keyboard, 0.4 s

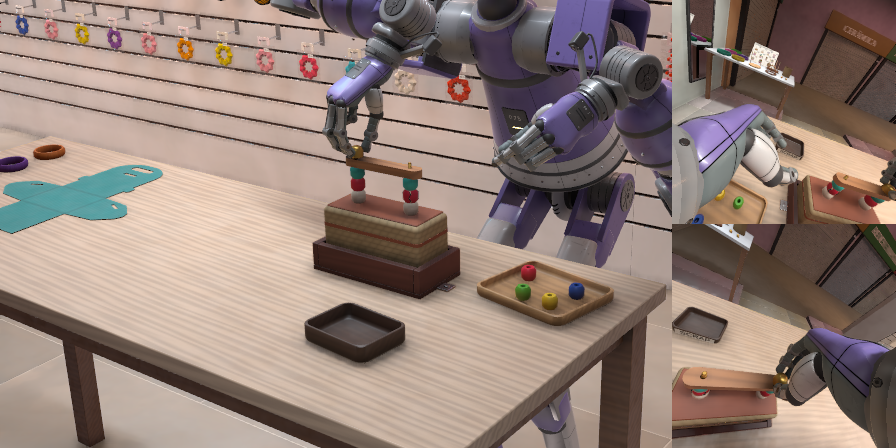R 8 531 1696, 0 100 0, -91 0 -42, 14, tips 16 34 123, 24 64 125, 6 63 124, -10 40 62. L 219 510 1557, -78 57 25, 30 0 95, 22, tips 15 -21 125, 15 -73 125, 6 -44 74, -10 -40 66. Base. Camera 736, -2 36 93, 100 5 0

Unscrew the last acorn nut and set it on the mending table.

R> w1 q46 x14 thumb -1 0 1 ring 0 0 -3
